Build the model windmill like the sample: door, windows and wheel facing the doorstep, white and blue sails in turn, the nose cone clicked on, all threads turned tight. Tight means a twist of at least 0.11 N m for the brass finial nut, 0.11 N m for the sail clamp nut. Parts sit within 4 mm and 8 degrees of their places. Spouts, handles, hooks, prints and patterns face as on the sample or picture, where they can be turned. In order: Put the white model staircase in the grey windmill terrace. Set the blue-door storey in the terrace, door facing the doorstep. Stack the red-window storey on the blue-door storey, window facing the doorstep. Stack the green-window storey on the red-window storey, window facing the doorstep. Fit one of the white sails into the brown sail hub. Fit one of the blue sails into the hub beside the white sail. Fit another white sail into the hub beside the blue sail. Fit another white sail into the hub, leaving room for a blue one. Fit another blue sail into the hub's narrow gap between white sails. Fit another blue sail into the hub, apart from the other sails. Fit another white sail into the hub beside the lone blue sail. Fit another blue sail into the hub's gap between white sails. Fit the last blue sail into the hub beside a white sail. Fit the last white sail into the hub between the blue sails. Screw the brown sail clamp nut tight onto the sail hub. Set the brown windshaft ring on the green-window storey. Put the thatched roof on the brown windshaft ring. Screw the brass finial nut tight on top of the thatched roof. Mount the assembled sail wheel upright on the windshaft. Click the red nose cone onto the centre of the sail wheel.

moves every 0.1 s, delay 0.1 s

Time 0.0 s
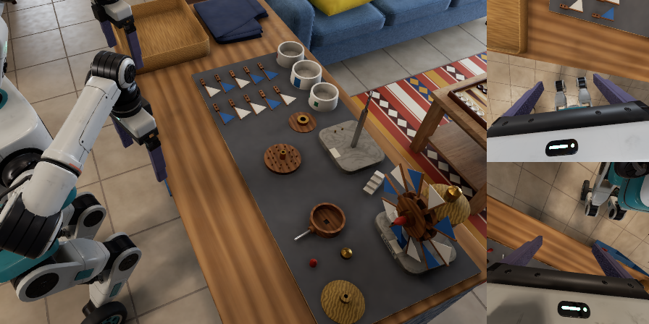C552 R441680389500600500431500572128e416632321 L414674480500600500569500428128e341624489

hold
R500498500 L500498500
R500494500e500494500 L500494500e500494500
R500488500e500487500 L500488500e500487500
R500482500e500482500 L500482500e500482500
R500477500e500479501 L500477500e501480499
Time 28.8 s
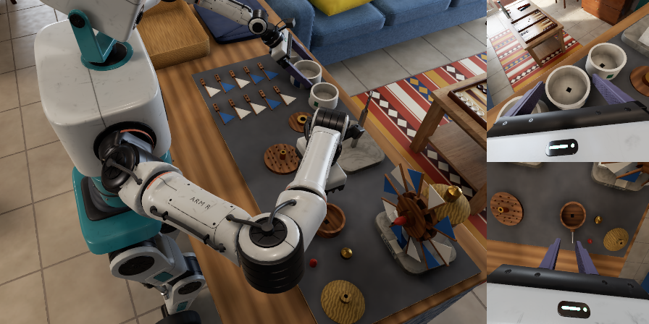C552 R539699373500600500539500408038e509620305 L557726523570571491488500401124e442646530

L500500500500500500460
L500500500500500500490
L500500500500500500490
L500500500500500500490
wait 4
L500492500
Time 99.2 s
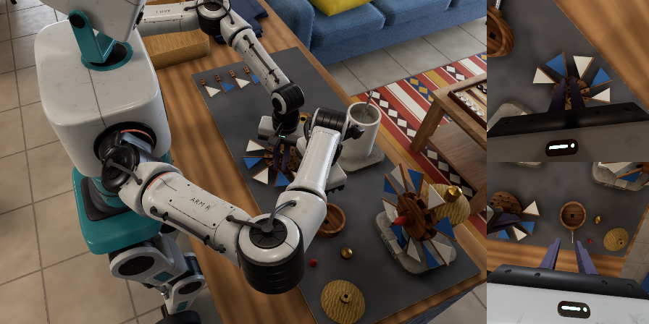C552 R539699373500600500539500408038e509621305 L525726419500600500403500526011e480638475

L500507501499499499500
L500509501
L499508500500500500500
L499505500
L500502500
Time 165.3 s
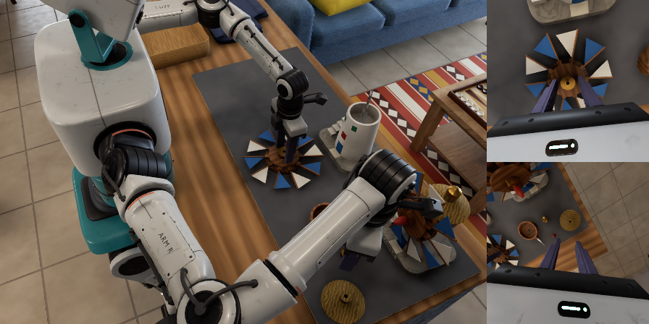C552 R550677328500600500470500404038e491630286 L529725431500600500546500411052e478638483

L500500500500446500500
L500499500500446500500
L500500500499448500500e500493499
L500501500500455500500
L500502500500466500460
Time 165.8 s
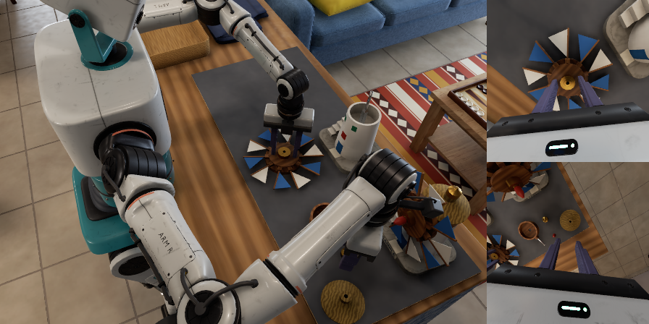C552 R550676328500600500471500404038e491630286 L529725431500600500600500491052e478635482

L500502500500481500460
L500501500500494500460
L500500500500499500460
hold
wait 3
L500501500500515500500
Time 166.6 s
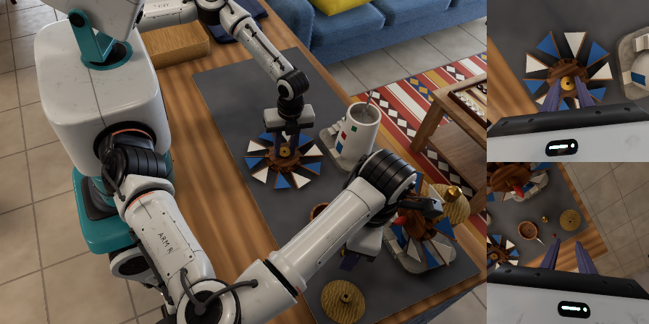C552 R550677328500600500470500404038e491630286 L529726431500600500599500516034e479634481

L500502500500531500500
L500503500500543500500e499504502
L500503500500552500500
L500503500500556500500
L500503500500557500500e500504501
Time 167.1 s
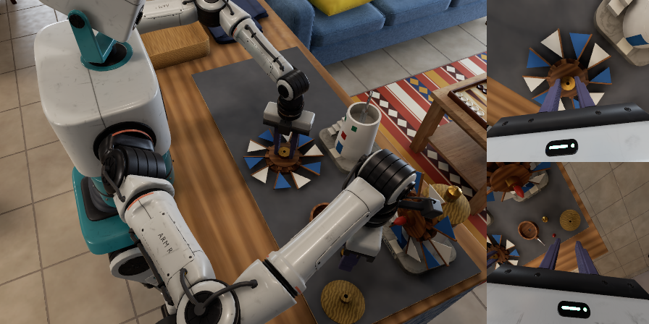C552 R550677328500600500470500404038e491630286 L529726431500600500590500455034e479636482

L500503500500556500500
L500503500500556500500
L500503500500557500500e500505501
L500503500500557500500
L500503500500557500500e500505501
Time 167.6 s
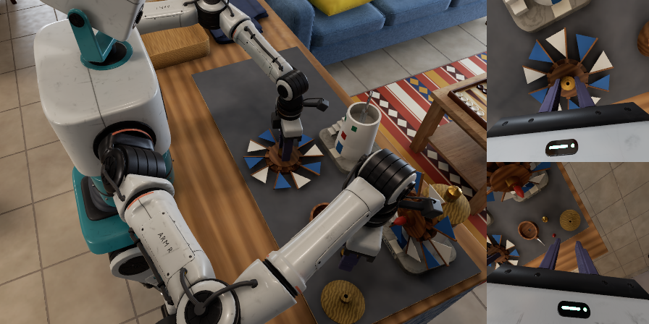C552 R550677328500600500470500404038e491630286 L529726431500600500503500400034e478638483

L500503500500557500500
L500503500500556500500e500503501
L500503500500556500500
L500503500500557500500
L500503500500557500500e501503499
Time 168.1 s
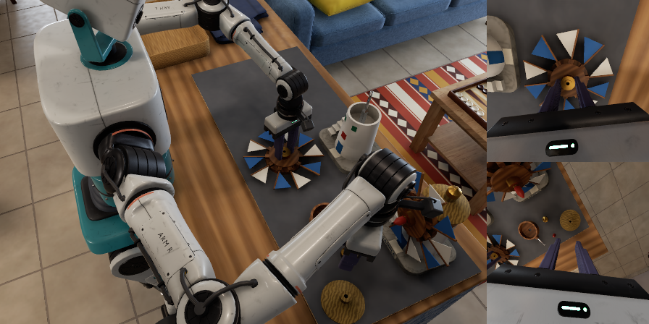C552 R550676328500600500471500404038e491630286 L529726431500600500413500451034e478640484

L500503500500557500500
L500503500500557500500
L500503500500556500500e500501500
L500503500500555500500
L500504500500549500500
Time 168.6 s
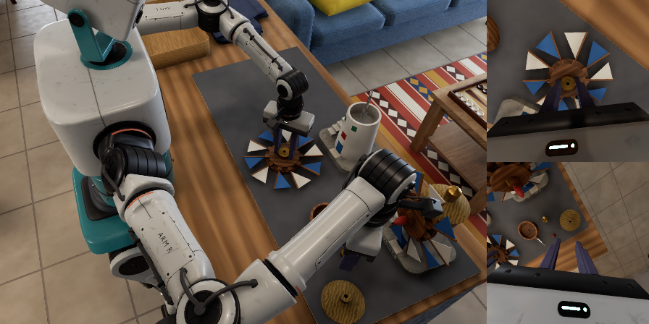C552 R550677328500600500470500404038e491630286 L529726431500600500416500554034e478641484

L500505500500542500500
L500506500500536500500
L500507500500531500500e501502498
L500508500500529500500
L500508500500529500500
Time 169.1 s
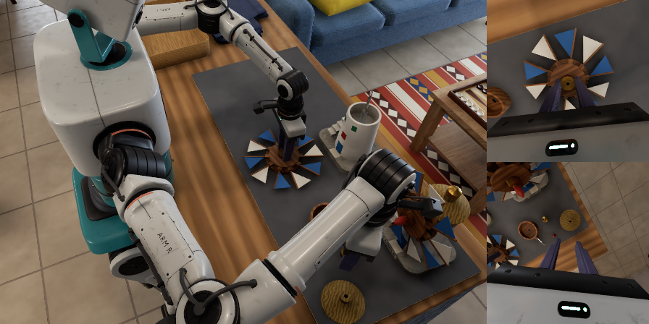C552 R550676328500600500471500404038e491630286 L529726431500600500476500597034e478642484

L499508500500529500500
L499507500500529500500
L499507501500527500500
L499506501500525501500e501501498
L499504501500520501500
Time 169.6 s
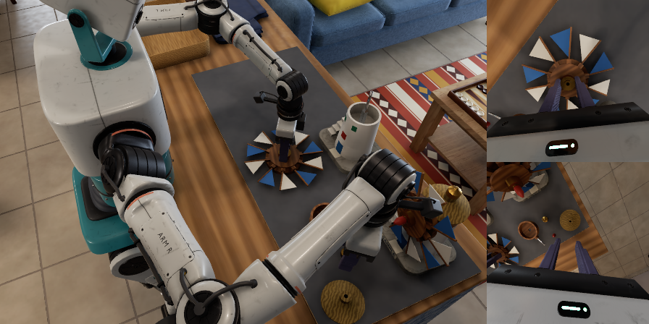C552 R550677328500600500471500404038e491630286 L529727431501600500527500596035e478644484

L499502501500514500500
L499500500500510500500
L500499501500506500500
L500499500500503500500
hold
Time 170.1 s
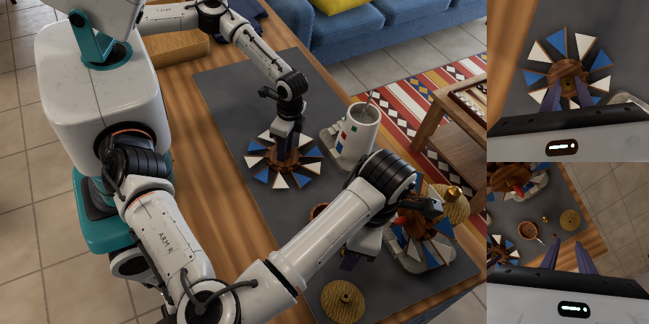C552 R550677328500600500470500404038e491630286 L529727431500600500550500587034e478643484

hold
L500499500
hold
L500498500
hold
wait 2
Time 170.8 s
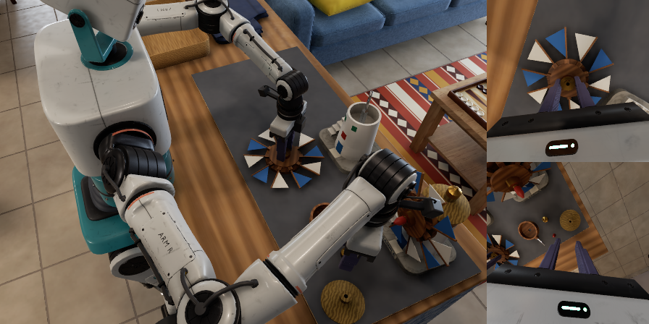C552 R550677328500600500471500404038e491630286 L529726431500600500550500586034e478643484

L500501500
L500502500
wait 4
L500501500
hold
hold
L500501500500500500516
hold
hold
hold
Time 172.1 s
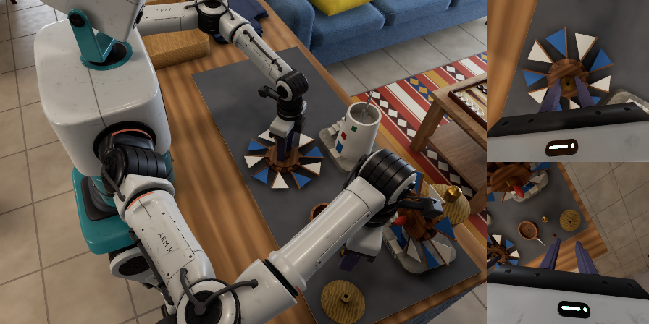C552 R550677328500600500470500404038e491630286 L529727431500600500550500586034e478643484

hold
hold
R500500502500496500540 L499497500
R501498506500489499540 L499489500
R501497511500477497540 L495481509500496500500
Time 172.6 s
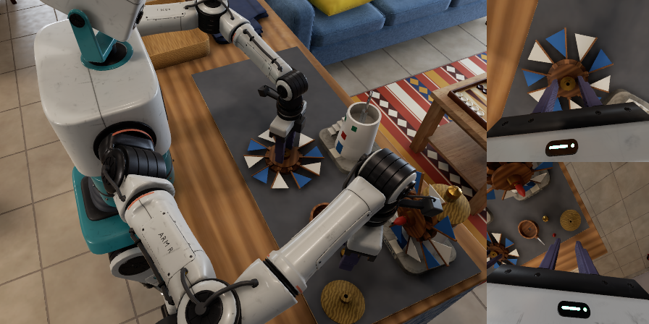C552 R550677329500600500475500403038e491630286 L529726431500600500550500586050e478643484

R502498518499464495540 L486476523500490500500
R502500522499456494540 L480474533500485500500e484480537
R502503524498452494532 L477473538500482500500e479479540
R502509523497451494500 L475474540500481501500e475481540
R502516523496451494500 L474474540500481501500e472483538
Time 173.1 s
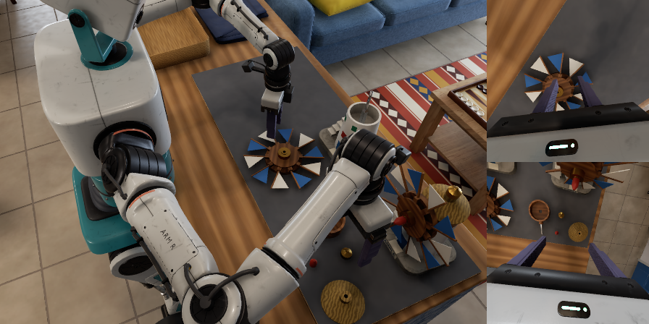C552 R551677340510600501549496413110e493628287 L520712447501600500528500596050e471634500

R502523523495451494500 L474475541500481501500e469485536
R502527522494452493500 L474477542500480501500e467487533
R502528521493452493500 L473481543500480501500e463488532
R502528522492452493500 L472486545500479501500e461492530
R502528522491452492500 L472491546500479501500e459498528
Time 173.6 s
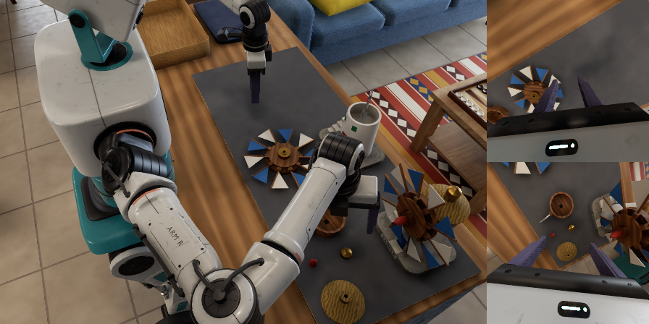C552 R552691352520598503597480490110e495629289 L505700470501600500490501600050e453626521

R502528522491452492500 L471497546500479501500e457501525
R502529522489453492500 L471499546501479501500e456502522
R503528522488453492500e513506510 L472500546501479501500e455504519
R503528522487453492500e514509511 L472501546500479501500e455506515
R502528522486454491500 L472502544500480501500e456508512
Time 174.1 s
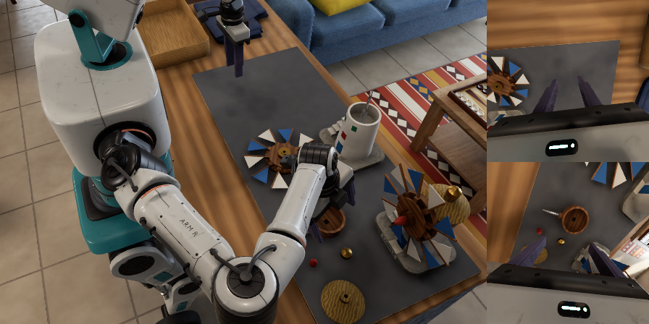C552 R554707365531595506561475575110e501630293 L489698496501600500451501587050e428626535

R502527522485455490500e515506514 L477501537500484501500e464507508
R502527521485456491500e515509515 L484502525501489501500
R501523517487464493500 L492502514501493501500
R501515512491475494500
R500508507495486496500
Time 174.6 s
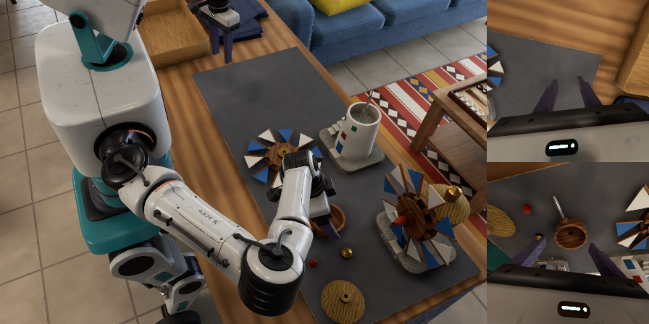C552 R555721376540591509486497599110e509633301 L480699511500600500432500573050e411630539

R500504502498495499500 L500500500
hold
R500499500500500500500
R500499500
hold
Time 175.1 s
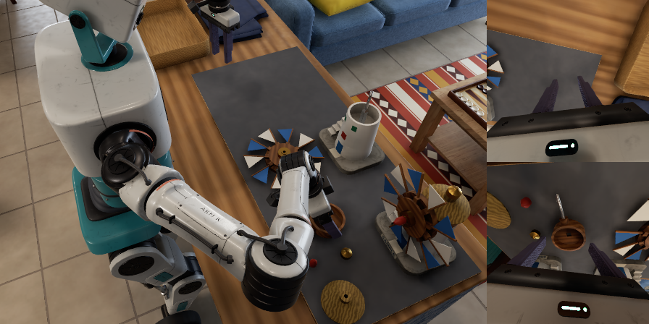C552 R555722377541591509478500597110e511633303 L480699511500600500432500573050e411630539

hold
R501495500
R503488500
R505480501
R506474501
R507469502
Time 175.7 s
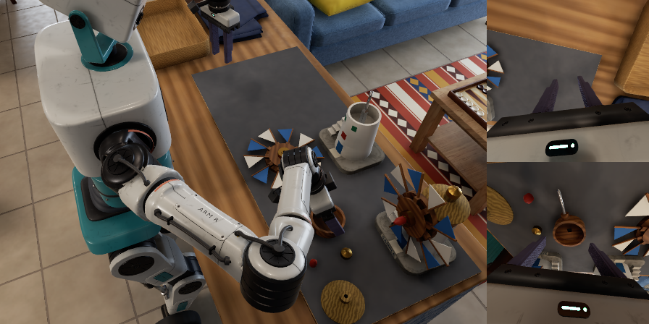C552 R556717377541591509478500598110e510632302 L480699511500600500432500573050e411630539

R507469502
R505476501
R503485501
R502493500
R501498500
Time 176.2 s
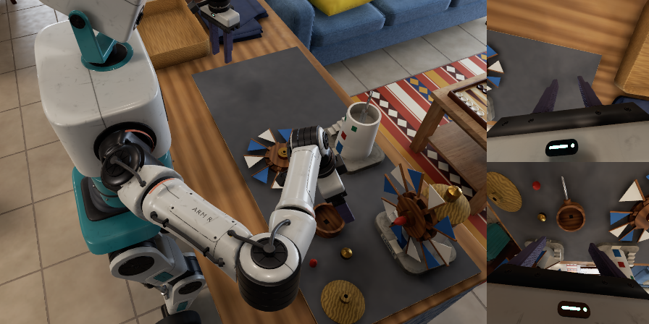C552 R559703378541591509478500598110e509628301 L480699511500600500432500573050e411630539

Re500496500
hold
hold
hold
hold
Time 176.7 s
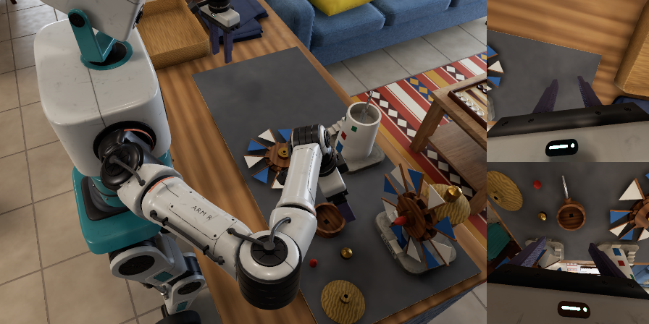C552 R559703378541591509478500598110e509627302 L480699511500600500432500573050e411629539

R498508500501496498500
R497519499502490496500 L500500500
R494533498503484493500
R491541499505479490500
R491534499504482491500e480524478
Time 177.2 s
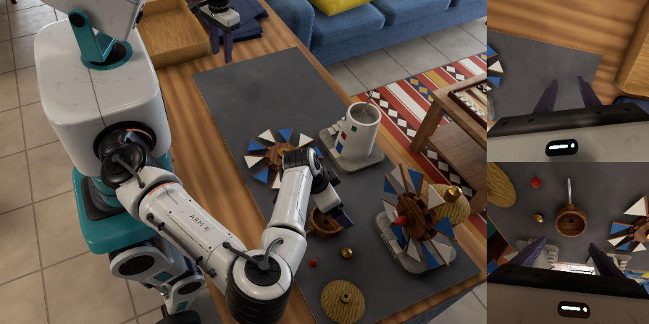C552 R557714378546586520460500592110e505632297 L480699511500600500432500573050e411629539

R493522499503488494500e486517486
R496511500501494497500e493508492
R499503500500498499500
hold
hold
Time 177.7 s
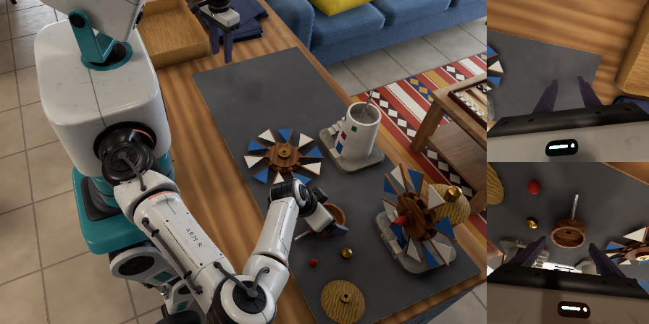C552 R555722377549582531446500584110e499640290 L480699511500600500432500573050e411630539

hold
R501505501500499501500
R502510502500497501500
R503514502500497500500
R503515503500498500500
R503513502
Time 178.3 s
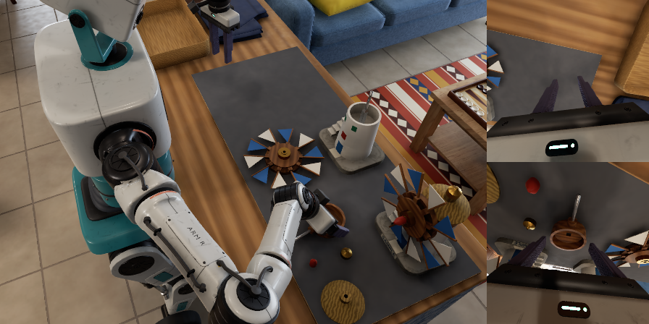C552 R556726378547582532443500582110e500640292 L480699511500600500432500573050e411630539

R502511502
R501506501
hold
hold
R500500500500500500460
